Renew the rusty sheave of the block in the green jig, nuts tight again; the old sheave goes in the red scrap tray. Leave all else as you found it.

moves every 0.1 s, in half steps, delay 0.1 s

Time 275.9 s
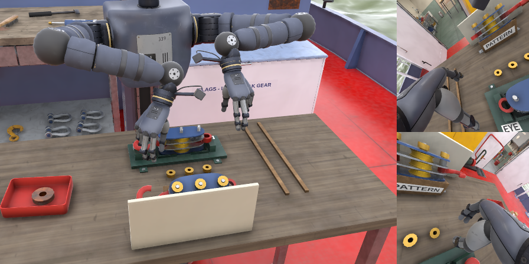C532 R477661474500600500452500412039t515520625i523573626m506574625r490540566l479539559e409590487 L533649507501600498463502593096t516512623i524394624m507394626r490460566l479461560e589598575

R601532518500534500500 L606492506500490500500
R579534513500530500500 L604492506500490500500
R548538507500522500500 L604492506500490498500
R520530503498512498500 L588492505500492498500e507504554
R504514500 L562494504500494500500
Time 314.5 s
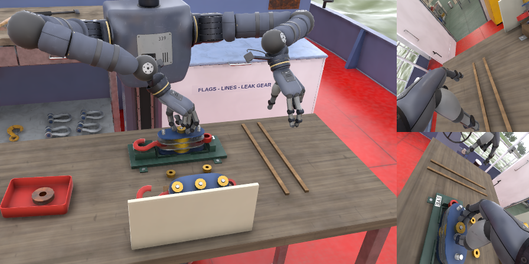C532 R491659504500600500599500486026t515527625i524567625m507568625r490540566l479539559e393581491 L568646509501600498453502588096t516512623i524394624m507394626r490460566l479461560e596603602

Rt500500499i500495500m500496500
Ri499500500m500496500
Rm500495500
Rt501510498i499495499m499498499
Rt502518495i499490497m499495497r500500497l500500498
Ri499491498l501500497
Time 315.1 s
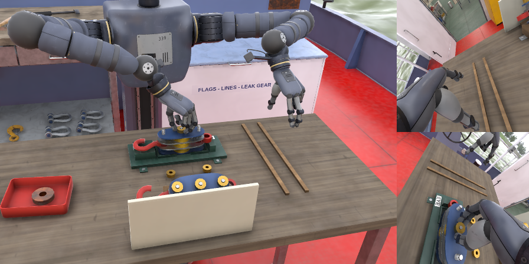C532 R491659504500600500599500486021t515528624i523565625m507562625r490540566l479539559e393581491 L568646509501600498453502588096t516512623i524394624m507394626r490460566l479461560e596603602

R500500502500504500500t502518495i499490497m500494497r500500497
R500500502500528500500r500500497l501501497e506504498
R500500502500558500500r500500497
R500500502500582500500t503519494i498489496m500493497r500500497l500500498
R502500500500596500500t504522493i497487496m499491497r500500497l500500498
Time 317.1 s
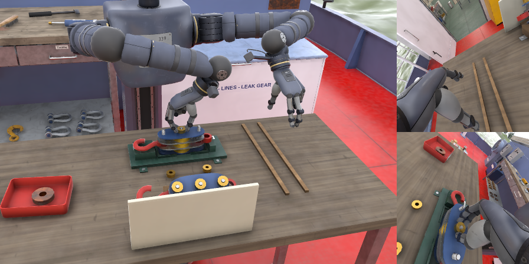C532 R491659505500600500401500511017t513530624i524563625m505561624r490543556l478541551e443590495 L568646509501600498453502588096t516512623i524394624m507394626r490460566l479461560e596603602

R496500496500608498500
R496498498500610500500
R496498498502610500500
R496498498502610500500
R496498498500608498500
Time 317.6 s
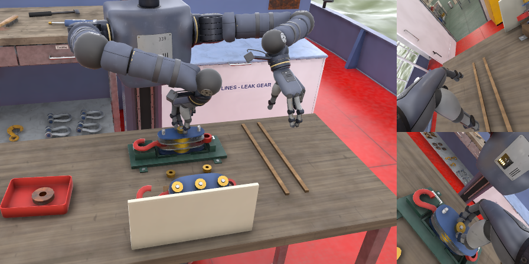C532 R491659505500600499454500589017t512531624i524563625m505562624r490543556l478541551e431593490 L568646509500600498453502588096t516512623i524394624m507394626r490460566l479461560e596604602

R498498500500578498500t510524491i497486495
R498498500502536500500
R500498500502510500500t513524491
hold
R498498500t512522493i498488496m500490496
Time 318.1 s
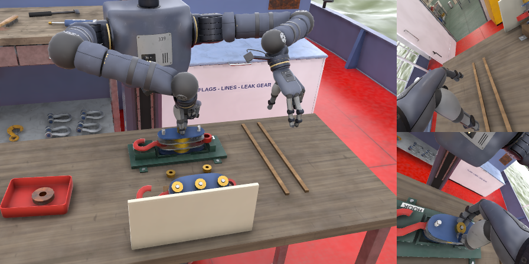C532 R491659505499600500507500600017t510531623i524562625m506563625r490543556l478541551e418592487 L568646509500600498453502588096t516512623i524394624m507394626r490460566l479461560e596604602

R498498500500486500500t505510497i499494498m500496498
R498498500500464500500t499500500i500501500m500501500
R498498500500466500500t499498500i500502500m500502500
R498498500500484500500t499497500i500502500m500503500
Rt499497500i500503500m500504500
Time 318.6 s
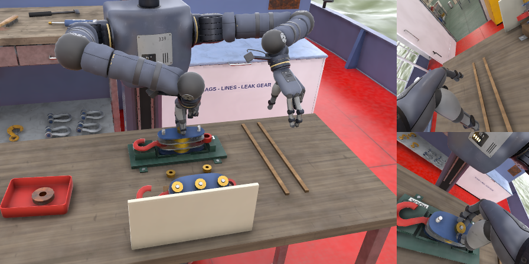C532 R491659505500600500489500599021t510529624i524565625m506564625r490543556l478541551e422593488 L568646509500600498453502588096t516512623i524394624m507394626r490460566l479461560e596604602

Rt502495500i500505500m500505500r500499502l500499502
Rt503496500i500504500r500498506l500498505
Rt504497500r500499504l500499504
Rr500497504l501498503
R502502500t502500500r500498504l501499504
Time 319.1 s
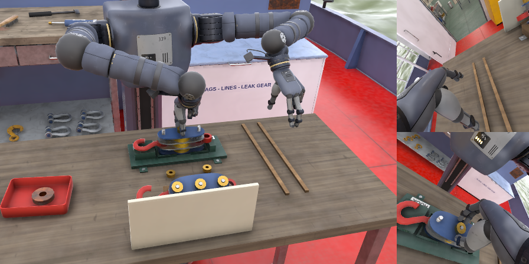C532 R491659505500600500488500599031t513524624i524570625m506570625r490541560l478540555e422593488 L568646509501600498453502588096t516512623i524394624m507394626r490460566l479461560e596604602

hold
Rm501501501
Rr500501502l500500501
Rl500500501
Rt501493501i500507500m500506500
Rt501491501i500509500m500509500
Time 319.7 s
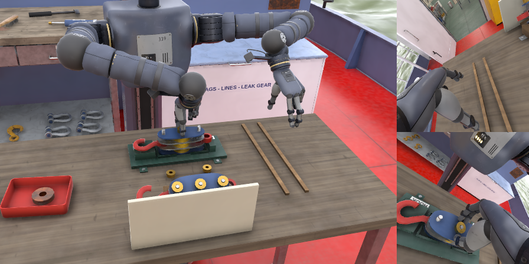C532 R491659505500600500488500599032t514523624i524570625m507571626r490540566l479539559e423593488 L568646509501600498453502588096t516512623i524394624m507394626r490460566l479461560e596604602

Ri500508500
Rt500496500
hold
hold
R498498500
R500490500
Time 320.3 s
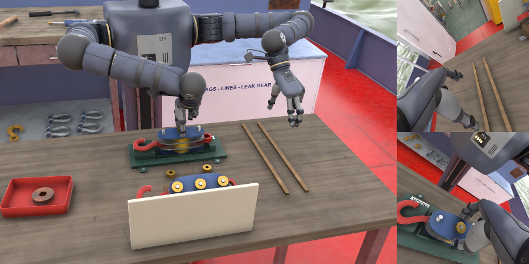C532 R491659505500600500488500599050t515515625i524579625m507580626r490540566l479539559e423593488 L568646509501600498453502588096t516512623i524394624m507394626r490460566l479461560e596604602

R502480498500494500500
R509468490500478500500
R519464479500456500500
R534478464498428500500
R543494454498408500500
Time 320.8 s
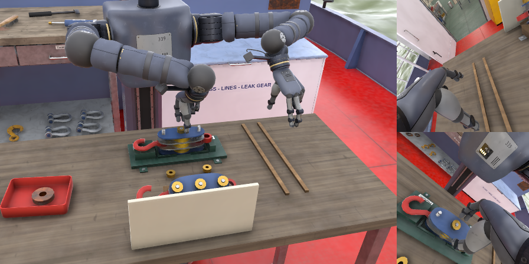C532 R494652501500600500465500594050t515515625i524579625m507580626r490540566l479539559e428592489 L568646509501600498453502588096t516512623i524394624m507394626r490460566l479461560e596604602

R543502452500402502500
R541506454500402502500e601498554
R536518458498400500500e583484555
R532530462498398500500e556500539
R528544466498396500500e527530512
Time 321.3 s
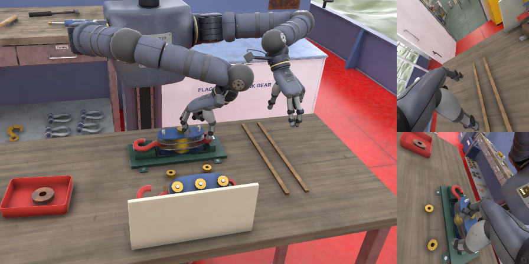C532 R505654489500600500405500531050t515515625i524579625m507580626r490540566l479539559e454593501 L568646509501600498453502588096t516512623i524394624m507394626r490460566l479461560e596603602

R526552467498396500500e503548490
R524556471498398500500e485562477
R521554475498402500500e472562472
R515548485498418498500e466550472
R508538492498438498500e471532478
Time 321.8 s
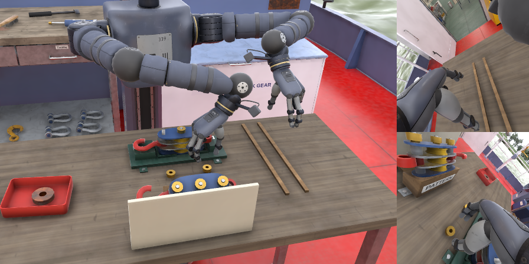C532 R511668482499600500417500444050t515515625i524579625m507580626r490540566l479539559e455605499 L568646509500600498453502588096t516512623i524394624m507394626r490460566l479461560e596604602

R502520496500466500500e479518487
R500508500e490506495
Re498496500
R500502502
R500502500t500506500i500495500m500494500
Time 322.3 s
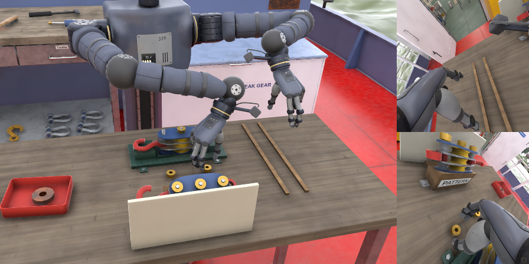C532 R512672481499600500430500428050t515515625i524579625m507580626r490540566l479539559e451610496 L568646509501600498453502588096t516512623i524394624m507394626r490460566l479461560e596603602

R500516500
R498528502i500495500
R498530502t500507499i500497500m500497499e498526498 Le500500500
R500524502t500501500i500499500e498528500
R500514500500500498500t500499500m499500500
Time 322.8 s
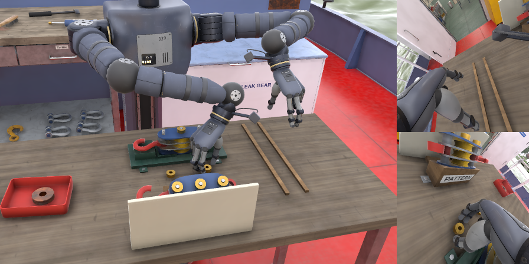C532 R511677482499600500430500428036t515523624i524573625m507573625r490540566l479539559e451613496 L568646509501600498453502588096t516512623i524394624m507394626r490460566l479461560e596603602

Rm500501500
hold
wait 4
R498498500
hold
hold
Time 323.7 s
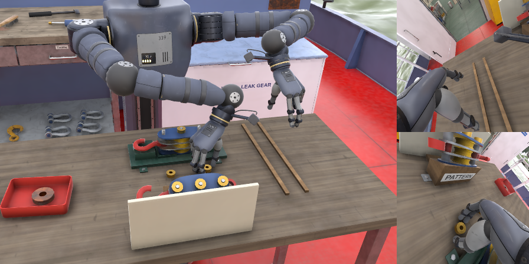C532 R511678481500600500430500428038t515520625i524573625m507574625r490540566l479539559e451615496 L568646509501600498453502588096t516512623i524394624m507394626r490460566l479461560e596603602

Rt500501500i500499500
Rt500505500i500495500m500496500
hold
Rt500505500i500495500m500496500
Rt500505500i500495500m500496500
Rt500504500i500495500m500496500
Rt500504500i500495500m500496500
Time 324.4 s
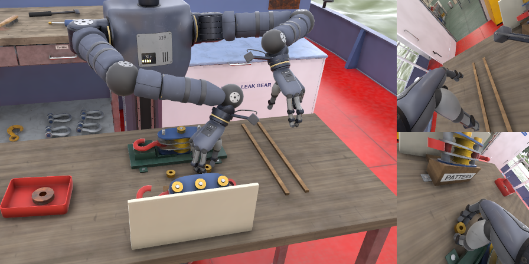C532 R511678481500600500430500428027t515527625i524567625m507569625r490540566l479539559e451615496 L568646509501600498453502588096t516512623i524394624m507394626r490460566l479461560e596603602

Rt499500500i500497500m500496500
Ri500500499m500496501
Rm500498500
Rt501508498i499496499m500499499
Rt502513497i499493499m500498498r500500497l501501498
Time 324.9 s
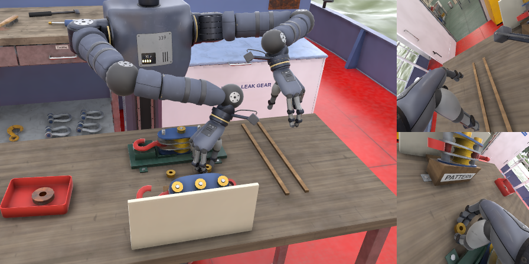C532 R511678481500600500430500428023t515527625i524564625m507564626r490540566l479539559e451615496 L568646509501600498453502588096t516512623i524394624m507394626r490460566l479461560e596603602

Rt501509498i499495500m500499499
R500498500t501508498i499495499m500497499r500500497l501500497
R500494500t501509498i499494499m500496499r500500497l500500498
R500494500t501510497i499493498m499495498r500500497l500500498
Rr500500497l500500498
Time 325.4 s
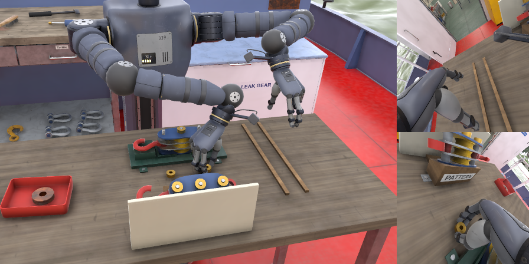C532 R511677481500600500430500428020t515529624i524564626m507565625r490540562l479539556e451614496 L568646509501600498453502588096t516512623i524394624m507394626r490460566l479461560e596603602

Rr500500497l501501498
Rt501511498l501501498
Rr500501498l500501498
R498488500t501511497i499493498r500501498l500500498
R498474500t501512497l500501498
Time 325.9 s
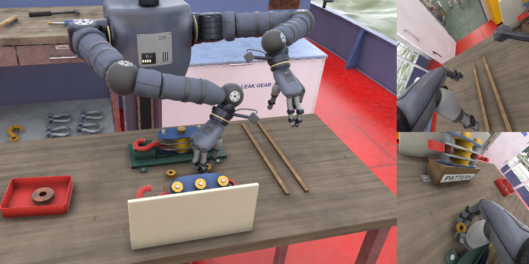C532 R511677481500600500430500428019t515530624i524563626m506564625r490540558l479540553e451614496 L568646509501600498453502588096t516512623i524394624m507394626r490460566l479461560e596603602

R498454504500486500500r499501499
R497434512500466500500r499501499l500501499
R497432518500440500500r499501499
R495446524500418500500r500502499e443428481
R494458526500408500500e435432482
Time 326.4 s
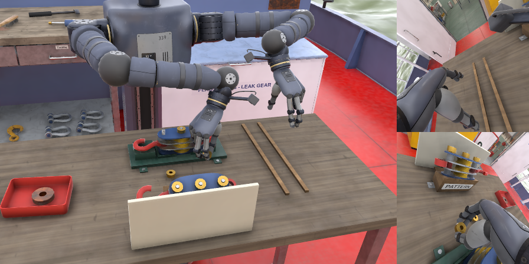C532 R511664483500600500450500414019t515530624i524563626m506564625r490542556l478542551e445605493 L568646509500600498453502588096t516512623i524394624m507394626r490460566l479461560e596603602

R492460528500406500500t502513496i498492497m501495498
R494462528500404500500
R492466530500404500500
R492476534500404500500
R492486540502404500500
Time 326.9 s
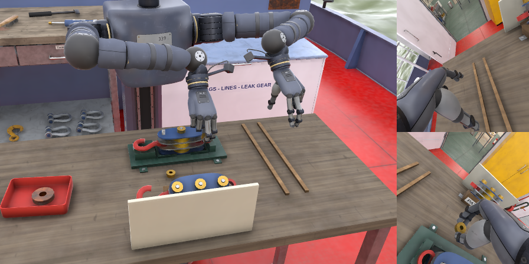C532 R509654491500600500534500406019t515530624i524562625m506564625r490543556l478542551e425593488 L568646509500600498453502588096t516512623i524394624m507394626r490460566l479461560e596603602

R491494544502404500500
R491498546502404500500
R492498542500414500500
R494498534500428498500
R497500522502452498500
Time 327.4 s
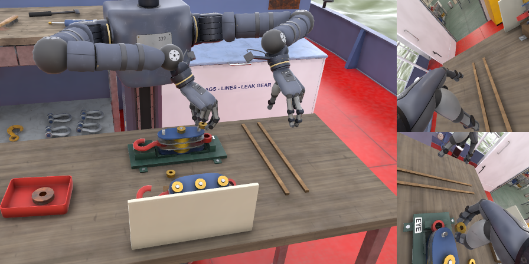C532 R507652502500600499594500465019t515530624i524562625m506564625r490543556l478542551e408596486 L568646509500600498453502588096t516512623i524394624m507394626r490460566l479461560e596603602

R500500508502480500500
hold
R500500500
hold
hold
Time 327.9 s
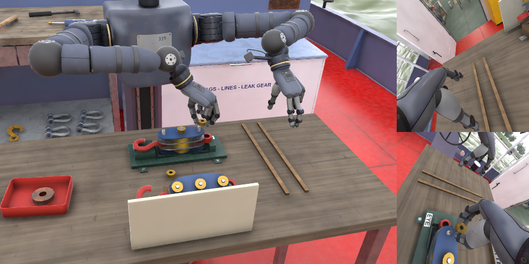C532 R507652505500600500599500486019t515530624i524562625m506564625r490543556l478542551e405597485 L568646509501600498453502588096t516512623i524394624m507394626r490460566l479461560e596603602

hold
R498502500
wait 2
R498500502
R493502512
R487504519
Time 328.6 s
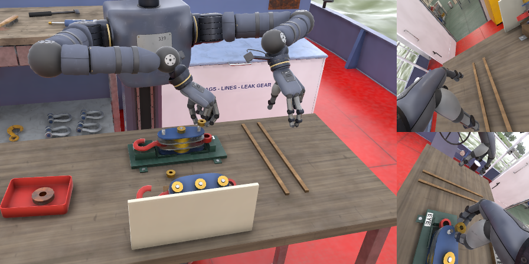C532 R506652505500600500599500485019t515530624i524562625m506564625r490543556l478542551e405598485 L568646509501600498453502588096t516512623i524394624m507394626r490460566l479461560e596603602

R487510515
R494516508
R498518504
R500512500
R500506500
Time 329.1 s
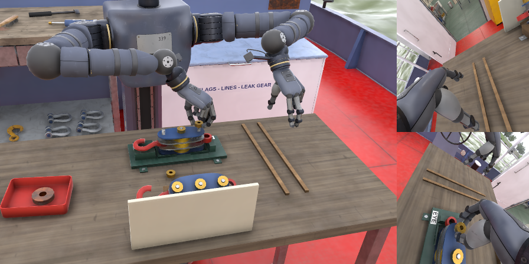C532 R504655508500600500599500485019t515530624i524563625m506564625r490543556l478542551e404599485 L568646509501600498453502588096t516512623i524394624m507394626r490460566l479461560e596603602

hold
Ri498491497
hold
hold
hold
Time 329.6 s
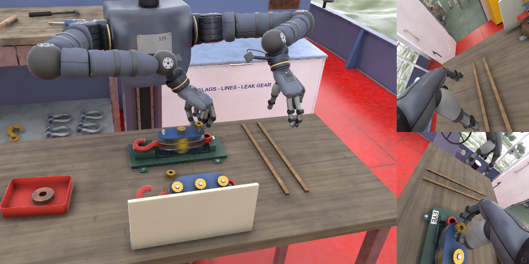C532 R504656508500600500599500485019t515530624i524562625m506564625r490543556l478542551e404600485 L568646509501600498453502588096t516512623i524394624m507394626r490460566l479461560e596603602

hold
R500498500
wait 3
R500506500
R500512500
R500510500
hold
hold
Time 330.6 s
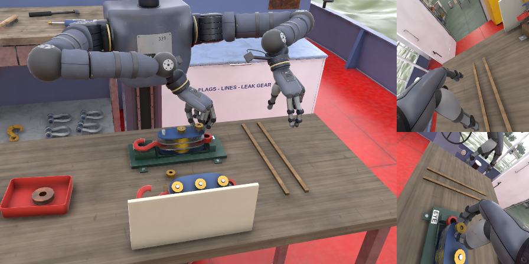C532 R505657508500600500599500486019t515530624i524562625m506564625r490543556l478542551e404601485 L568646509501600498453502588096t516512623i524394624m507394626r490460566l479461560e596603602

R500500500500526500500
R500502500500558500500
R498502500500582500500
R500502500500598502500e576478506
R500502500500606502500
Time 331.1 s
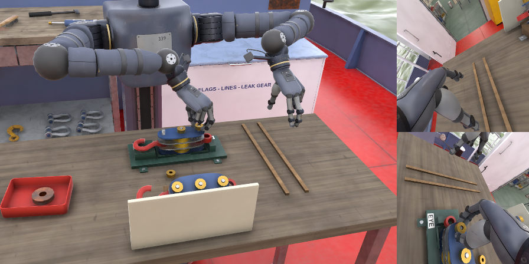C532 R505657508500600500588500452019t515530624i524563625m507564625r490543556l478542551e410599485 L568646509501600498453502588096t516512623i524394624m507394626r490460566l479461560e596603602

R500500500500606500500
R498500500500606500500
R498502500500606502500e598486532
R498502500500608502500e594468542
R498500500498608502500
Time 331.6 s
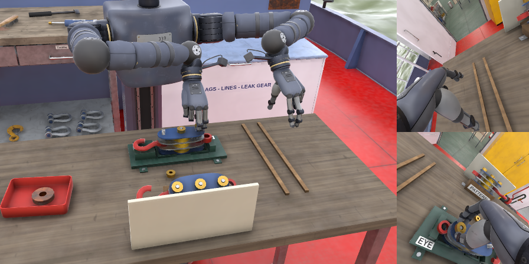C532 R505658508500600501510501400019t515530624i524563625m507564625r490543556l478542551e435595490 L568646509501600498453502588096t516512623i524394624m507394626r490460566l479461560e596603602

R498500500498606500500
R498500500500604500500e553524523
R498500500500606500500e543506525
R498500502500606500500e535492524
R498500502500606500500e523494517
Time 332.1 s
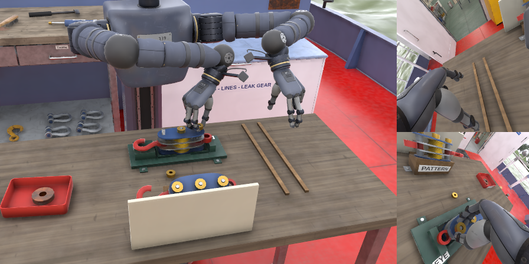C532 R505658508500600500422500437019t515530624i524562625m507564625r490543556l478542551e452595498 L568646508501600498453502588096t516512623i524394624m507394626r490460566l479461560e596603602

R498500502500604500500
R498500502500604500500
R498500502500606498500 L498498500
R498500502500606498500e471532474
R498500502502606498500
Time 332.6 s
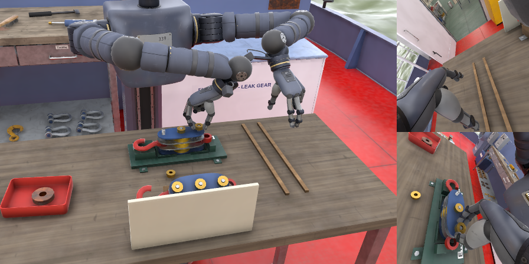C532 R505658508500600499404500529019t515530624i524562625m507564625r490543556l478542551e454598499 L568646508500600498453502588096t516512623i524394624m507394626r490460566l479461560e596603602

R500500500502604500500m500496499
R500500500500604500500
R500500502500606500500
R500500502500606500500
R500500500500606500500
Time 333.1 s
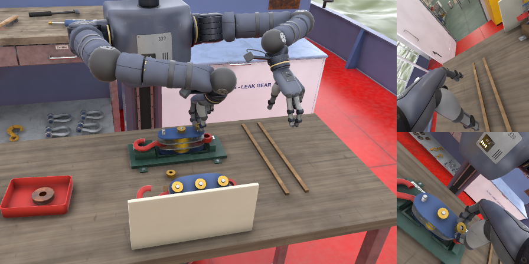C532 R505658508500600500470500595019t515529624i524562625m507564625r490543556l478542551e439602491 L568646509500600498453502588096t516512623i524394624m507394626r490460566l479461560e596603602

R500500500500606498500
R500500500500606498500
R500500500500600500500
R500500500500562500500
R500500500500522498500
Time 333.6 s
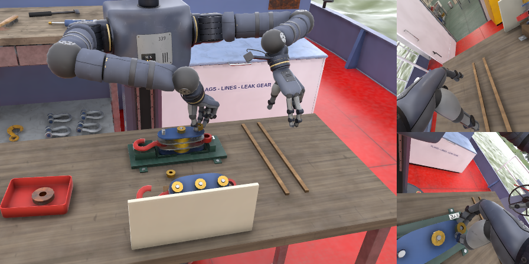C532 R504658508499600500561500579019t514530624i524562625m507564625r490543556l478542551e415597486 L568646509500600498453502588096t516512623i524394624m507394626r490460566l479461560e596603602

hold
hold
R500500500500498500500t502510498i499493498m500496499
R500500500500496500500t501503499i500498499m500499499
R500500500500488500500t500499500i500501500m500501500
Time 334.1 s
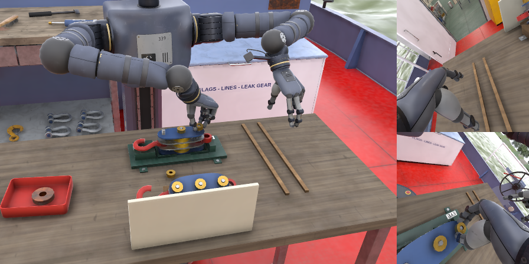C532 R504658508500600500568500573019t514529624i524562625m507564625r490543556l478542551e413595486 L568646509501600498453502588096t516512623i524394624m507394626r490460566l479461560e596603602

R500502500500478500500t500498500i500502500m500502500
R500502500500452500500t500497500i500503500m500503500
R500500500500426502500t500497500i500504500m500504500
R502500500500408502500t500497500m500503500r500499501l500500501
R502500500500400500500i500503500r500498503l500499504
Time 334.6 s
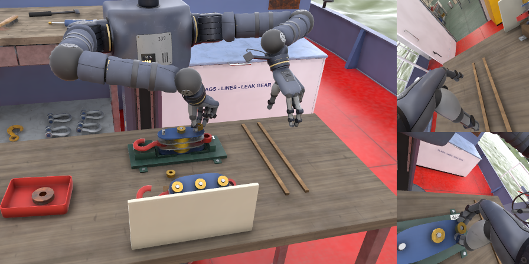C532 R504658508500600500539500592026t514526624i524566625m507568625r490543556l478542551e420600486 L567646509501600498453502588096t516512623i524394624m507394626r490460566l479461560e596603602

R500500502500396500500r500497505l500499503
R500500502500394500500r500499506l501498505
R500498500498394500500t501500500r500499504l500499503
R500498500498396500500l500500503
R500500500498396502500i499501500r500500502l500500502
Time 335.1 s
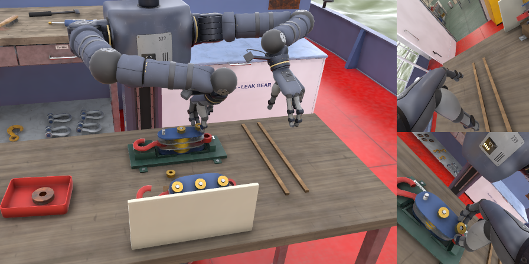C532 R505658508501600501448500586030t514524624i524569625m507569625r490540562l478540556e444604492 L568646509501600498453502588096t516512623i524394624m507394626r490460566l479461560e596603602

R500500500498394502500r500500502e548476533
R500500500498394500500r500500502e536456530
R500498500498396500500r500500502l501500501
R498500500498396500500
R498500500500396500500
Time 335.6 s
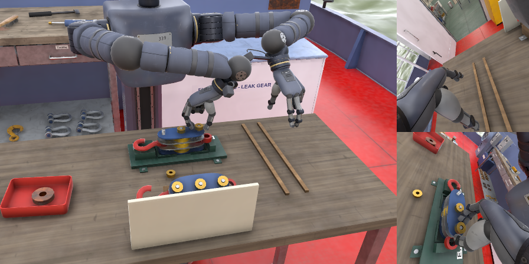C532 R505658508500600500400500506031t515524624i523570625m507570625r490540565l478540559e455597500 L568646509501600498453502588096t516512623i524394624m507394626r490460566l479461560e596603602

R500500500500396500500e482484493
R500500500500396500500
R500500500500396500500e463492480
R498498500500396500500e453498473
R498500500500396500500e443482475
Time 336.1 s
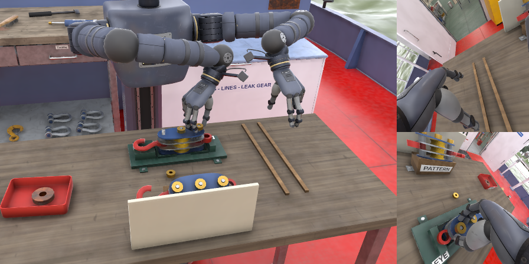C532 R505658508500600500438500421031t515524624i523570625m507569625r490540566l479540559e449592498 L568646509500600498453502588096t516512623i524394624m507394626r490460566l479461560e596603602

R500500500500396500500
R500500502500396500500
R498500502500396500500e412504469
R498500500500396500500
R498500498500396500500
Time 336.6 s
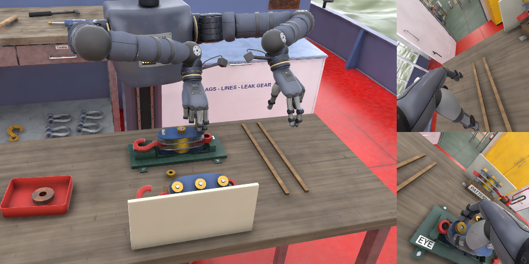C532 R505658508500600500530500405031t515524624i523570625m507570625r490540566l479540559e431589491 L568646509500600498453502588096t516512623i524394624m507394626r490460566l479461560e596603602

R498500498500396500500
R500500500502404498500
R500498498502440498500
R500498496500478498500
R502500498
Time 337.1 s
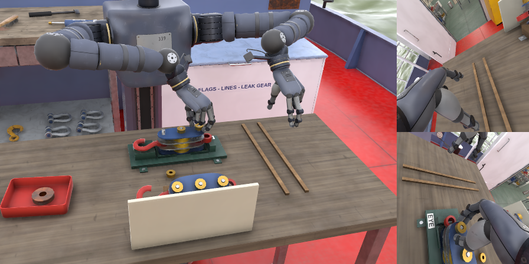C532 R504658508500600500591500458031t515524624i523570625m507570625r490540566l479540559e409593486 L568646509501600498453502588096t516512623i524394624m507394626r490460566l479461560e596603602

hold
hold
hold
R498502500
hold
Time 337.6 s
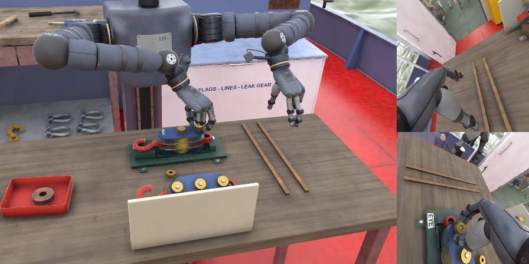C532 R505658508501600500591499460031t515524624i523570625m507570625r490540566l479540559e409593486 L568646509501600498453502588096t516512623i524394624m507394626r490460566l479461560e596603602

hold
hold
Rt500505500i500496500m500495500
hold
Rm500495500
Rt500499500i500496500m500495500
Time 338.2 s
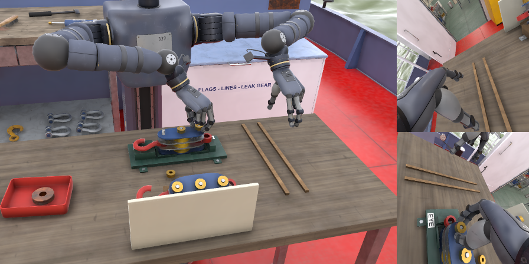C532 R504658508500600500591499459024t515528624i523567625m507566625r490540566l479540559e409593486 L568646509501600498453502588096t516512623i524394624m507394626r490460566l479461560e596603602

Rm499500500
Ri500496500
Rt500504499i500500499m500497499
Rt501509498i500498499m500494498r500500498l500500499
Rr500500497l500500497
Rt500509498i499496499
R500500502500518500500m500495498r500500497
R500500500502550500500r500500497l501501498
R500500500500578502500t501508498m500494498l501501498
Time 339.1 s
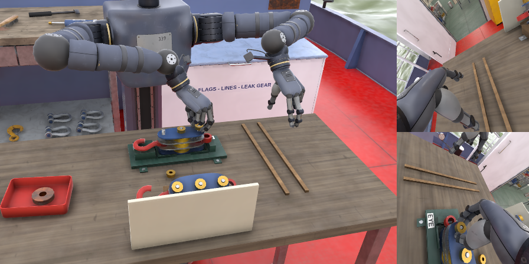C532 R504658508500600500589500455020t515529624i523564625m506564625r490540563l479540556e410593486 L568646509501600498453502588096t516512623i524394624m507394626r490460566l479461560e596603602

R500500500500594502500r500500497l500501498
R500500500500602500500e601484524
R500500500500606500500t501510498i500496499r500501497l500500498
R498500500498606500500t501511497i500495499m500493497l500501498
R498500500500606502500t502513497m500492497e586500533
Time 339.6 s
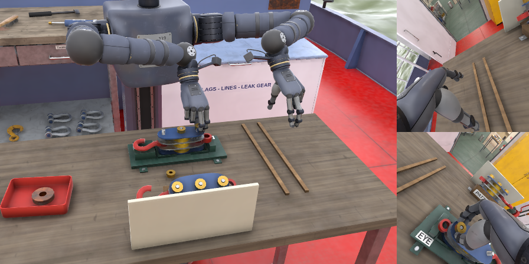C532 R505658508500600501526500403020t515529624i523564625m506564625r490540559l479541553e431590490 L568646509501600498453502588096t516512623i524394624m507394626r490460566l479461560e596603602

R500500500500606502500t501511497i499496499m499493498r499501498l500501498e574518528
R500500500500606500500t501508498i499498499m499494498
R498500500500606500500t501510497i499497499r499501499
R498500500500604500500t501511497i499496499m500493497r500502499e543508523
R498500500500604502500t501513496i499495499m500493497e535490524
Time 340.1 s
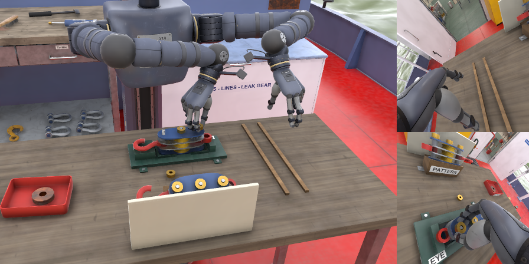C532 R505658508500600500434501425020t515529624i523563625m506563625r490542556l478542551e450596497 L568646509501600498453502588096t516512623i524394624m507394626r490460566l479461560e596603602

R498500500498604500500r500501500e525494517
R498500500500604500500
R498500500500606500500
R498500500500606500500
R498500500500604498500
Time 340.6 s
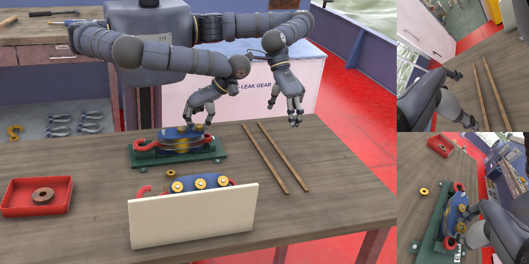C532 R505658508500600500401500512019t515529624i523563625m506563625r490543556l478542551e455598500 L568646509500600498453502588096t516512623i524394624m507394626r490460566l479461560e596603602

R498500500500604498500
R498500500500604500500
R498500500500606500500t501512497i500497499
R498500500500606500500t502513497i500496499
R498500502500604498500e414490467
